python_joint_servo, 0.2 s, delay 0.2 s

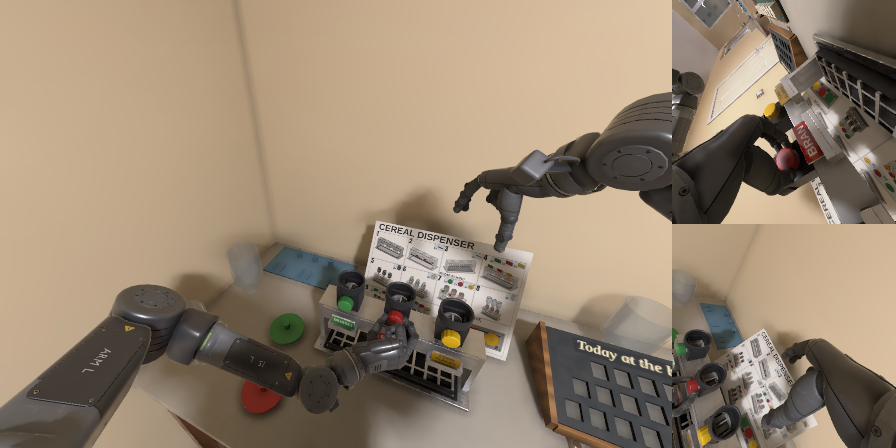R joints 92 53 -59 110 -106 82 -146, 491 -194 439, 17 5 -98, 92 36 17, 89, tips 15 -6 125, 24 98 126, 6 99 126, -10 40 66, -22 39 59. L joints 70 26 -114 109 -54 -47 33, 455 -74 186, 97 -25 0, 25 97 0, 26, tips 13 -25 124, 24 -66 125, 6 -67 125, -10 -43 56, -22 -42 51. Torso joints 344. Base. Head 8 32. Camera 86 11 677, 84 11 -54, 13 -99 0
right.servo_j([1.605, 0.919, -1.023, 1.925, -1.845, 1.432, -2.552])
right.gripper.move(0.089)
right.move_thumb(0.015, -0.006, 0.125)
right.move_index(0.024, 0.098, 0.126)
right.move_middle(0.006, 0.099, 0.126)
right.move_ring(-0.010, 0.040, 0.066)
right.move_little(-0.022, 0.039, 0.059)
left.servo_j([1.222, 0.458, -1.997, 1.911, -0.949, -0.825, 0.571])
left.gripper.move(0.026)
left.move_thumb(0.013, -0.025, 0.124)
left.move_index(0.024, -0.066, 0.125)
left.move_middle(0.006, -0.067, 0.125)
left.move_ring(-0.010, -0.043, 0.056)
left.move_little(-0.022, -0.042, 0.051)
torso.move(0.344)
base.move(0.000, 0.000, 0.000)
head.move(0.132, 0.555)

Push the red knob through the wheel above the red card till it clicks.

right.servo_j([1.603, 0.918, -1.024, 1.918, -1.845, 1.429, -2.557])
right.move_index(0.024, 0.099, 0.126)
right.move_middle(0.006, 0.100, 0.126)
right.move_ring(-0.010, 0.041, 0.066)
right.move_little(-0.021, 0.039, 0.059)
left.servo_j([1.247, 0.442, -1.976, 1.867, -0.897, -0.768, 0.590])
left.gripper.move(0.011)
left.move_thumb(0.019, -0.064, 0.107)
left.move_index(0.022, -0.048, 0.119)
left.move_middle(0.005, -0.046, 0.116)
